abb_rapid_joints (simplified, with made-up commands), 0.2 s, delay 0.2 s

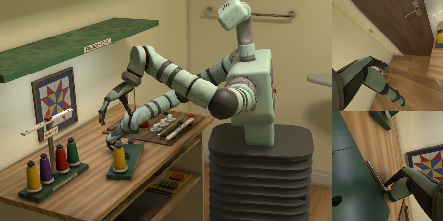R joints 67 11 -63 54 40 -88 75, 620 -51 12, 4 -42 -91, 100 10 0, 3, tips 12 29 104, 13 53 105, 5 37 63. L joints -9 103 42 104 114 -115 97, 410 523 394, 0 0 -100, -71 -71 0, 81, tips 13 10 103, 18 -89 104, 3 -90 105. Torso joints 245. Base. Camera -63 1917 948, 21 -92 -34, -98 -21 -3
T_ROB_R: MoveAbsJ [67.2,10.7,-62.7,54.3,40.3,-88.5,75.5], v10, fine, tool0;
T_ROB_R: g_MoveTo 2.9;
T_ROB_R: Set_thumb [11.7,29.2,103.8];
T_ROB_R: Set_index [13.0,52.8,105.4];
T_ROB_R: Set_middle [5.2,36.6,62.8];
T_ROB_L: MoveAbsJ [-9.0,102.7,42.1,103.8,114.2,-114.8,97.0], v10, fine, tool0;
T_ROB_L: g_MoveTo 80.6;
T_ROB_L: Set_thumb [12.7,10.3,103.3];
T_ROB_L: Set_index [17.8,-89.0,104.3];
T_ROB_L: Set_middle [3.5,-89.5,105.2];
Set_torso [245.1];
Set_base [0.0,0.0,0.0];

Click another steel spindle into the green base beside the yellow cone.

T_ROB_R: MoveAbsJ [66.9,10.8,-62.9,54.6,40.0,-88.3,75.7], v10, fine, tool0;
T_ROB_R: g_MoveTo 0.6;
T_ROB_R: Set_thumb [12.6,35.9,104.7];
T_ROB_R: Set_index [13.8,44.2,105.6];
T_ROB_R: Set_middle [5.1,36.7,63.1];
T_ROB_L: MoveAbsJ [-9.0,102.8,42.0,103.7,114.2,-114.7,96.9], v10, fine, tool0;
Set_base [-0.2,0.0,0.0];
